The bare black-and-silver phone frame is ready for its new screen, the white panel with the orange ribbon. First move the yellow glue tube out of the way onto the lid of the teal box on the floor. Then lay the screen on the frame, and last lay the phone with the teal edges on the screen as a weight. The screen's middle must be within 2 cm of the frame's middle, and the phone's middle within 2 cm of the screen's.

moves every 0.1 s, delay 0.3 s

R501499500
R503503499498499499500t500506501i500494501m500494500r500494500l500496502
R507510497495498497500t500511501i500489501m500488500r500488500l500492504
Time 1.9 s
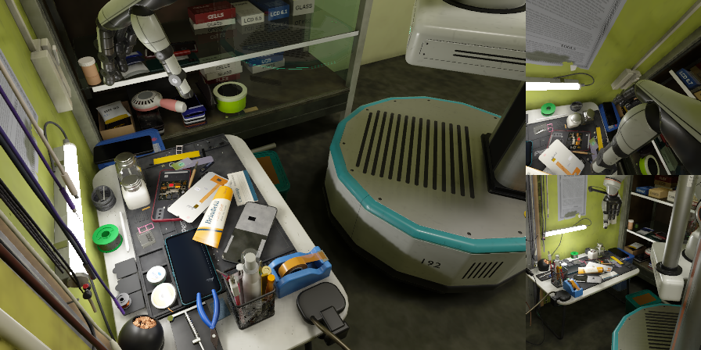C544 R441579395500600500406500535136t521485675i530648677m506649678r482650673l460647646e552451416

R513518495491498495500t500511501i500488501m500488500r500488500
R517524493486497494500t500512500i500489500m500488500r500488500
R517524493485497495500t500512500i500489500m500488500r500488500l501497502
R515521494486498498500t500512500i500489500m500488500r500488500l501496502
R515519494487499500500t500513500i500489500m500488500r500488500
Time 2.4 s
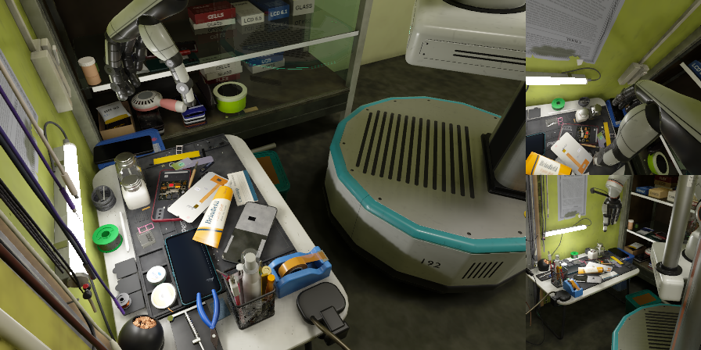C544 R446586392507599487406511531117t521497677i530635678m506636678r482636673l460639650e550452418

R515519495489500502500t500512500i500489500m500488500r500488500l500494503
R515519494490500503500t500511500i500489500m500488500r500488500l500493503
R513514494493500503500t500510500i500489500m500488500r500488500l500491503
R509509496496501502500t500509500i500488500m500488500r500489500l500489502
R506506498499501502500t500509500i500495500m500495500r500495500l500488501
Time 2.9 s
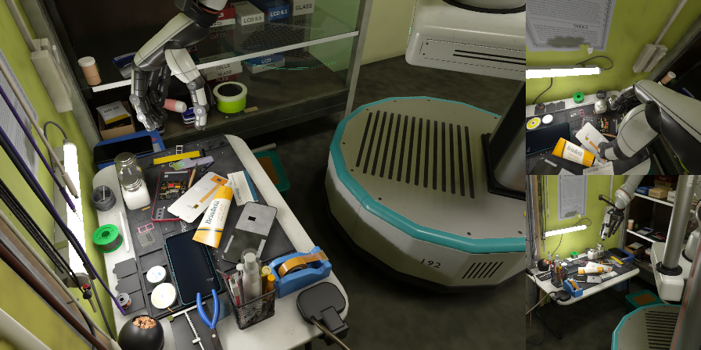C544 R453597388508594468405516526082t521515677i530618678m506618678r482618673l461634653e548454421

R507507498500501503500t500502500i500495500m500496500r500496500l500488500
R506506498t500502500l500490500
R506506497500501503500t500499500m500499500l500492500
R507507496500501503500t500508499i500495499m500498499
R510511494501501504500t500501500i500499500m500499500
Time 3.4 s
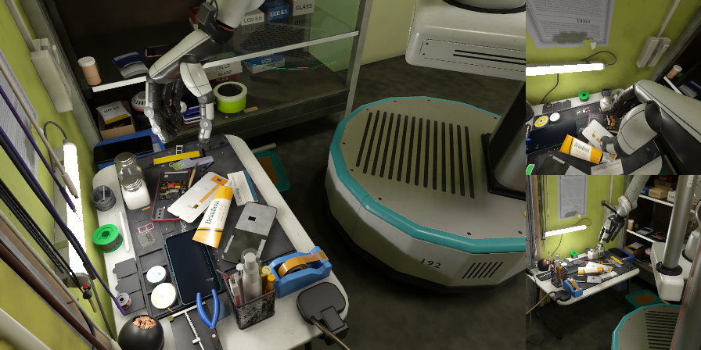C544 R457602385503593463404513526059t521526677i530605678m506605678r482606673l461613655e546455421

R512514493503501506500t500507499i500496499m500497499
R515517491506501507500t500498500i500502500m500501500
R516519489509501507500i500502500m500501500
R517521488512500507500
R517522487515500507500
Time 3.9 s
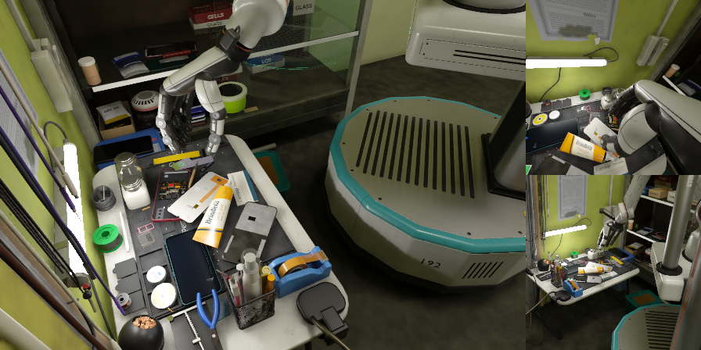C544 R461608383495594466404505527051t521531676i530602678m506603677r482605673l461609655e546457417

R519524486517500506500
R519524486518499505500
R517521487516499504500
R512516490511499502500
R508511493507499501500
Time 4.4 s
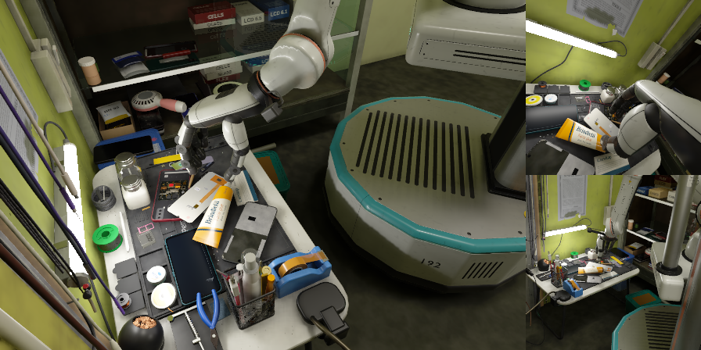C544 R471622377483598495405485526055t521528676i530604678m506605677r482605673l461609655e547468397

R504504497
hold
R500499500
hold
R499502500
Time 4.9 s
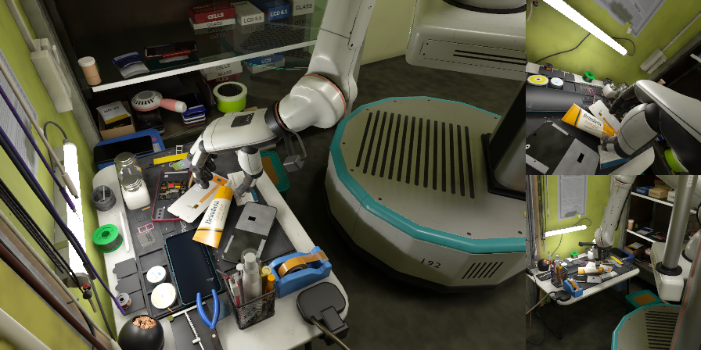C544 R474627374481598506405480523055t521528676i530604678m506605677r482605673l461609655e548474389

R495509500
R493517500
R493522500
R494522500
R497516500
R499510500t500504500i500496500m500496500r500495500l500497500
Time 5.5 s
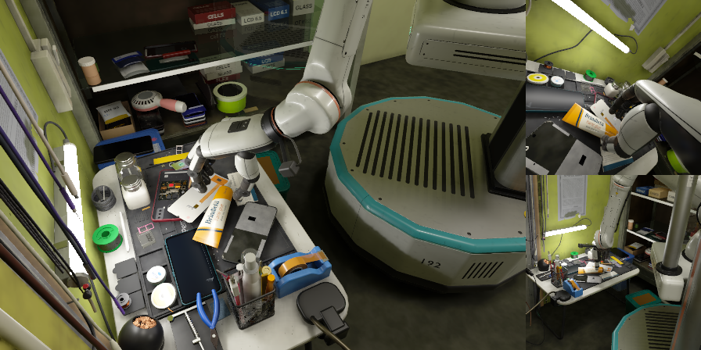C544 R472631374481598506405480523055t521528676i530604678m506605677r482605673l461609655e546478389

R500507500i500495500
R500505500m500496500r500495500l500497500
R501502500t500503500i500495500m500496500r500495500l500496500
Ri500495500m500496500r500495500
Rt500503500m500496500r500495500l500496500
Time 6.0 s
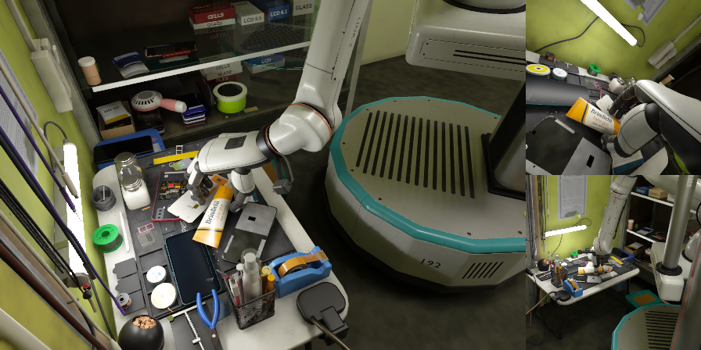C544 R470641374481598506405480523048t522532676i530601678m506601677r482601673l461606655e543487387

Rt500503500i500495500m500496500r500495500l500496500
Rt500503500i500495500m500496500r500495500l500495500
Rt500504500i501500500m500496500r500495500l500495500
Rt500499500i500501500m500496500r500495500l500495500
Rm500496500r500500499l500494500
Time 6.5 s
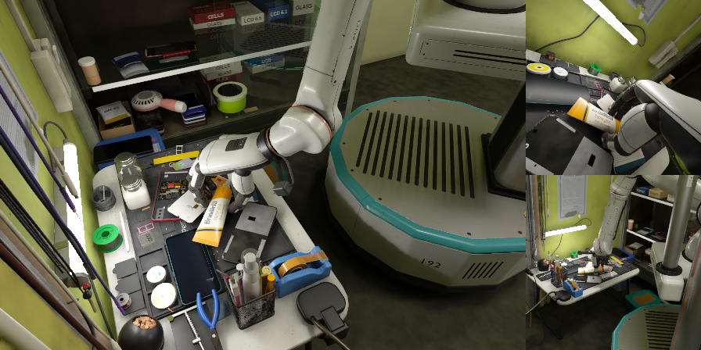C544 R471641374481598506405480523040t522534676i530595678m506596677r482594673l461601655e543487387

Rt500503500i499497500m500501500r500499500
Rt500511498i500493498m500500499r500499500
Rt501518497i500490498m500498499r500499500
Rt501520495i500490497m500496498r500497499
Ri499490498m500495499l500499500
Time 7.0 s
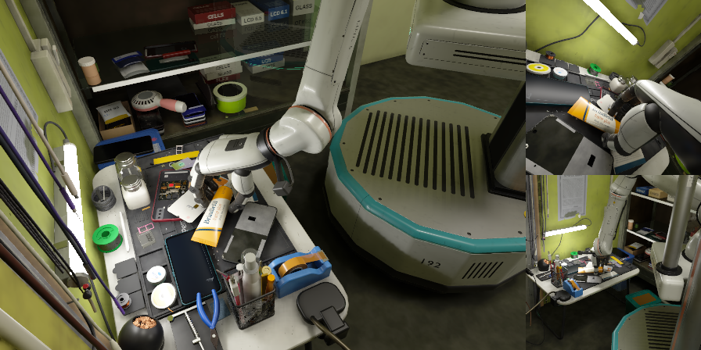C544 R471641374481598506405480523038t522534677i530594678m506593678r482591673l461592656e543487387

Ri499489498l500498500
R500494500t501518496i499488497
R500487500i500488497
R501477505
R504468513
